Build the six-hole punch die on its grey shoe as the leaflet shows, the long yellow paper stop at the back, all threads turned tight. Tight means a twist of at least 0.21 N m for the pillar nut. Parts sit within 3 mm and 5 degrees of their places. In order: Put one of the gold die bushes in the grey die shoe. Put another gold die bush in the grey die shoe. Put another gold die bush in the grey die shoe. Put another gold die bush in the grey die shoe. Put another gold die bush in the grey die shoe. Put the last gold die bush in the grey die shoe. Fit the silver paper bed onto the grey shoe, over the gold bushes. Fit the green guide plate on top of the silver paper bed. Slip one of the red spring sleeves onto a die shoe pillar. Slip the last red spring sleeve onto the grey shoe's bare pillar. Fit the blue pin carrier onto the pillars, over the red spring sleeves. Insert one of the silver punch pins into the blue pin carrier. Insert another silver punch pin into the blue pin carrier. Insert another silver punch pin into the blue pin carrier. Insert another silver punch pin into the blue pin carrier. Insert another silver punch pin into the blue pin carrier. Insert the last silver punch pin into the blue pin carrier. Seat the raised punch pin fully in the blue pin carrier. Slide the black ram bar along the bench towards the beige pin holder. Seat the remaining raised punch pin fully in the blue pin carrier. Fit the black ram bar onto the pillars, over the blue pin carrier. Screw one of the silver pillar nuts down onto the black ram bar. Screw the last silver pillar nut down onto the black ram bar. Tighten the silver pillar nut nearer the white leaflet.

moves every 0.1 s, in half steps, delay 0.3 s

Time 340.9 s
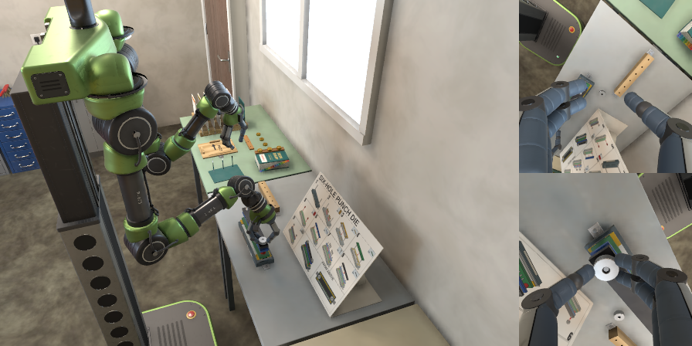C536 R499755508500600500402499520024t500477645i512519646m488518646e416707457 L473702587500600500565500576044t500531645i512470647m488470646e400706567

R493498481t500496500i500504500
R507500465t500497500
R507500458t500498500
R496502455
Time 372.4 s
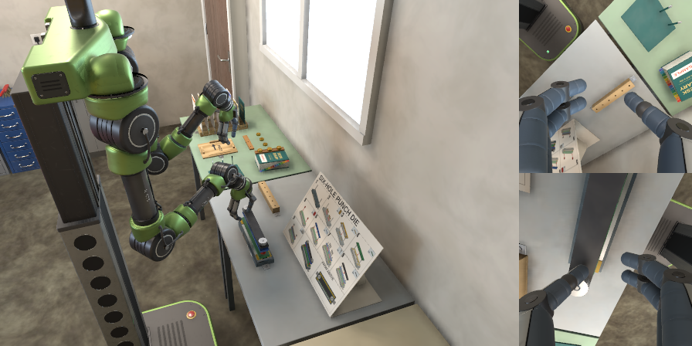C536 R477756543500600500426500433035t500474645i512526647m488526647e418708458 L465708607500600500546500589044t500531645i512470647m488470646e395707569

R529498543t500497500
R541498521
R545498500t500495501
R543498485t500494502
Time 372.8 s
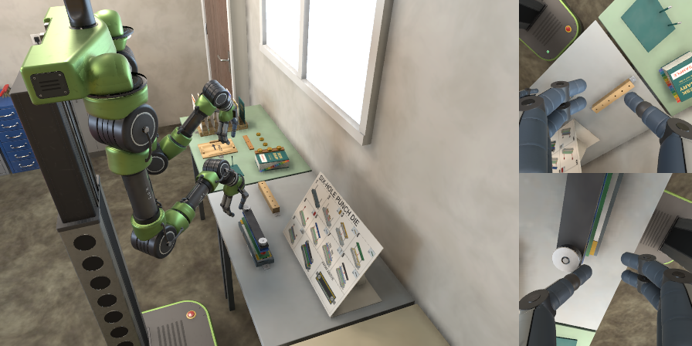C536 R473756551500600500426500433032t500477645i512526647m488526647e420708462 L466708607500600500546500589044t500531645i512470647m488470646e395707569

R539500469t500494502
R529502456
R516502450
R500500446t500506499
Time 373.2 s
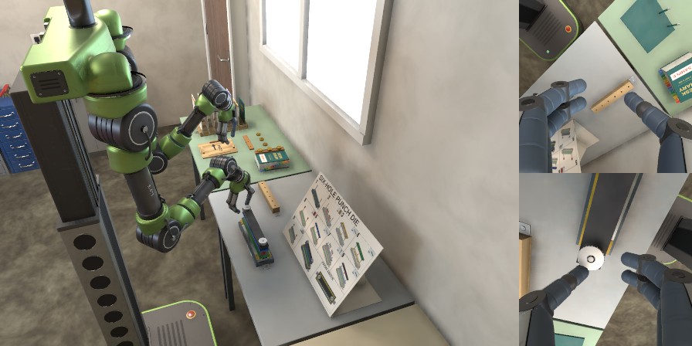C536 R479755553500600501427500432040t500469646i512526647m488526647e422707466 L465708608500600500546500589044t500531645i512470647m488470646e395707569

R474500448t500507498
R452500457t500508498
R435500493t500507498
R432500531t500505499
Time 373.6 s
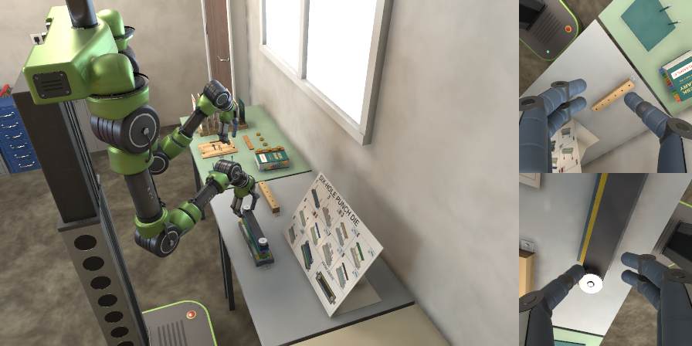C536 R482756546500600501426500433042t500467647i512526647m488526647e421707463 L466708607500600500546500589044t500531645i512470647m488470646e395707569

R464500555t500501500
R500500561t500499501
R530498545t500498501
R541498521
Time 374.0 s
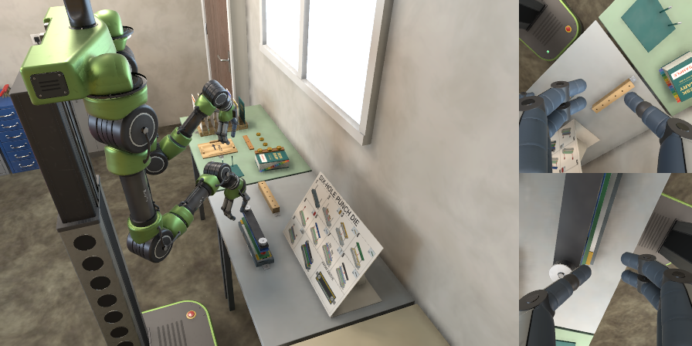C536 R472756546500600500426500433034t500475645i512526647m488526647e418707458 L465708607500600500546500589044t500531645i512470647m488470646e395707569

R544498499t500495501
R544500484t500493501
R539500469
R529504456t500498500
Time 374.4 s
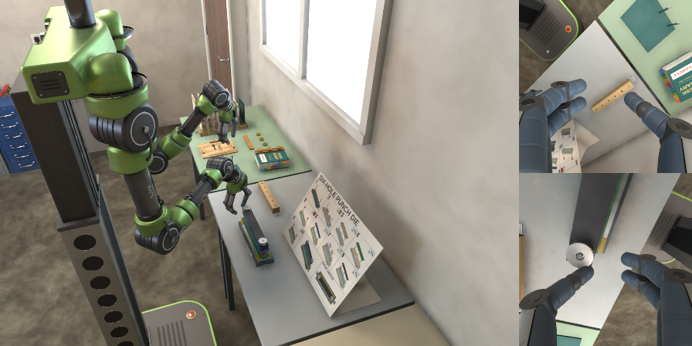C536 R475756554499600501426500432031t500478645i512526647m488526647e421707465 L465708608500600500546500589044t500531645i512470647m488470646e395707569

R513502449t500503500
R504502450t500505499
R509500469t500507499
R516498495t500508499
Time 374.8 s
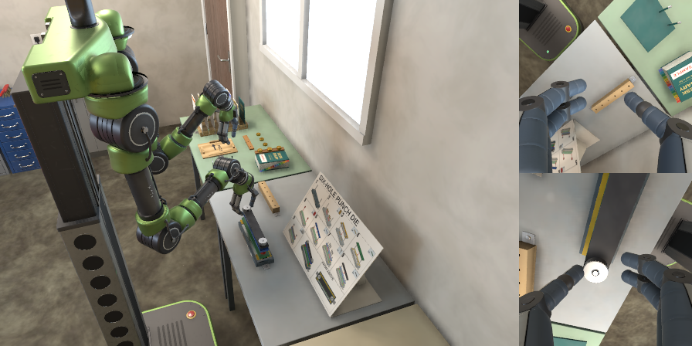C536 R482755550500600501426500432043t500466646i512526647m488526647e422707466 L466708608500600500546500589044t500531645i512470647m488470646e395707569

R512498530t500506499
R502500556t500502500
R497500552
R493500530t500499500
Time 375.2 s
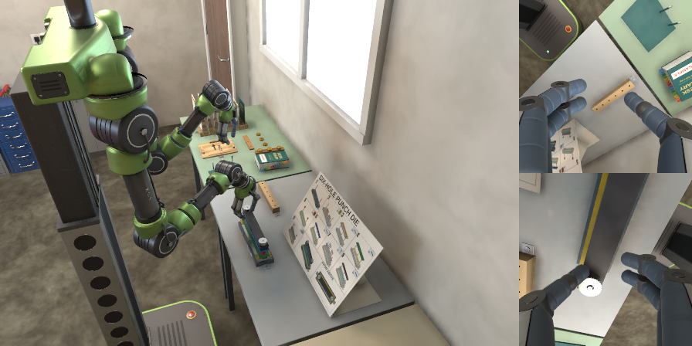C536 R483756546500600500426500433036t500473645i512526647m488526647e421707463 L465708607500600500546500589044t500531645i512470647m488470646e395707569

R495498510
hold
hold
hold
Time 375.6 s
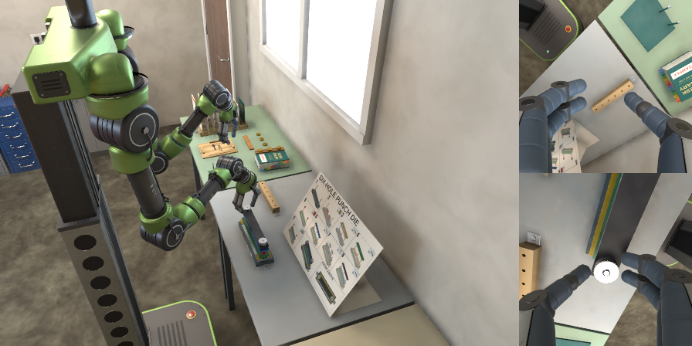C536 R484756553500600500426500433035t500473645i512526647m488526647e424707469 L466708608500600500546500589044t500531645i512470647m488470646e395707569

R500500507
R496500512
R479498508
R466498495
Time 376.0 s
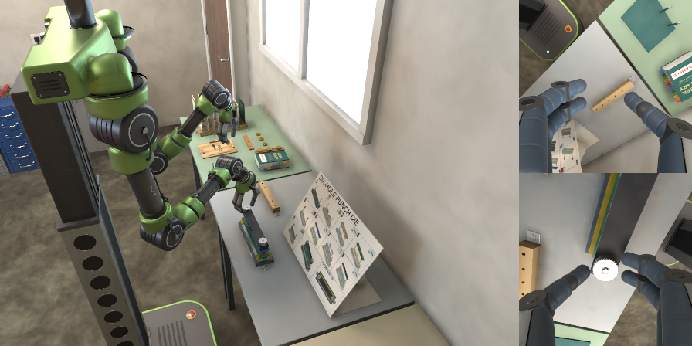C536 R483756554500600500426500433036t500473645i512526647m488526647e424707469 L465708607500600500546500589044t500531645i512470647m488470646e395707569

R472498477
R487498461
R512500450
R530502446
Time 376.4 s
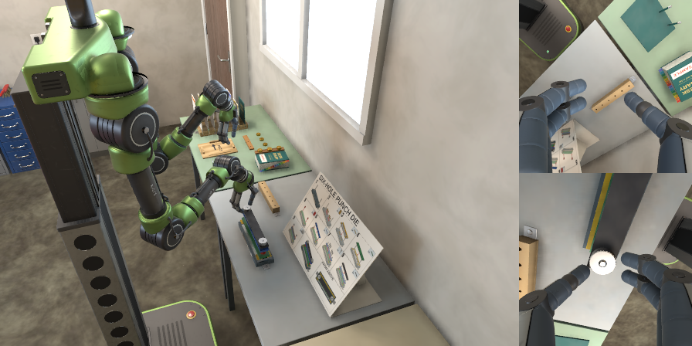C536 R480756555500600500426500433036t500473645i512526647m488526647e424707469 L466708607500600500546500589044t500531645i512470647m488470646e395707569

R542502462t500509499
R540502492t500511499
R516498533t500507499
R484498557t500501500
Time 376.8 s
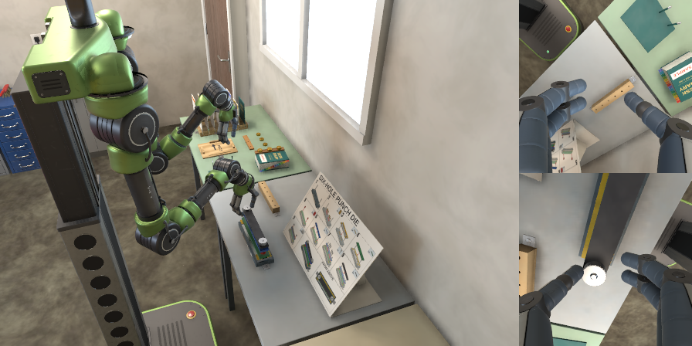C536 R482755549500600501426500432043t500466646i512526647m488526647e422707465 L466708608500600500546500589044t500531645i512470647m488470646e395707569

R460498549t500498500
R452500521
R464500487
R485498465
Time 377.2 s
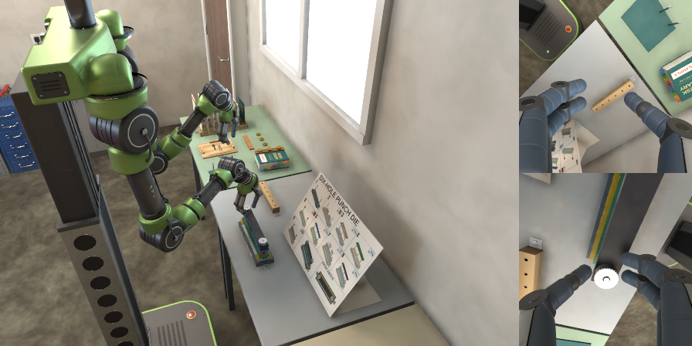C536 R484756553500600500426500433034t500475645i512526647m488526647e424707468 L466708607500600500546500589044t500531645i512470647m488470646e395707569

R512498450
R530500446
R542502462t500509499
R540502492t500511499
